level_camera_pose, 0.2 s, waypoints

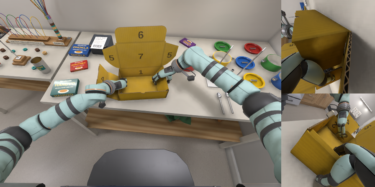R 111 526 391, -6 100 0, -100 -6 -1, 44, tips 13 13 104, 17 70 105, 4 70 105. L -109 519 397, -18 61 77, -97 -1 -22, 0, tips 10 -32 104, 18 -40 105, 2 -43 105. Base. Head 0 52. Camera 551, 0 85 53, 100 0 0
R528631348494600500400494499044t500500500i500500500m500500500 L473630349482561577403499478000t500500500i500500500m500500500 B500500500 E500500

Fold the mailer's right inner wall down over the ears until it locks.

R527632348507600500400507499042i500498500m499497500 L473630349481561577403499477000t507468482i497518490m501509495
